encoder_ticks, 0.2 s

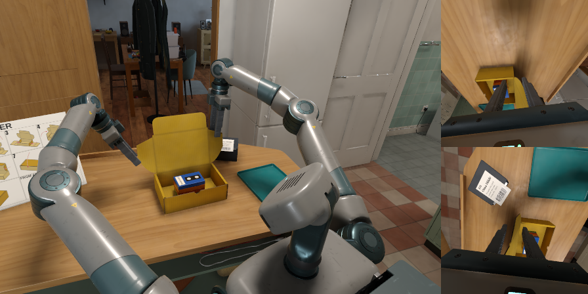R joints 121 20 -103 50 -63 103 -49, 731 -196 1108, 1 7 -100, -99 15 0, 43. L joints 112 25 -97 53 -49 90 -62, 747 138 1061, -2 -50 -87, 100 -5 0, 44. Torso joints 543. Base. Camera -177 358 1631, 73 -47 -49, -52 -85 5
3419,2272,875,2621,1331,3223,1485,43,3319,2333,944,2649,1489,3068,1348,44,543,0,0,2048

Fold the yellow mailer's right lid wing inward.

3421,2308,875,2715,1332,3195,1537,40,3312,2353,945,2714,1483,3032,1375,40,543,0,0,2048
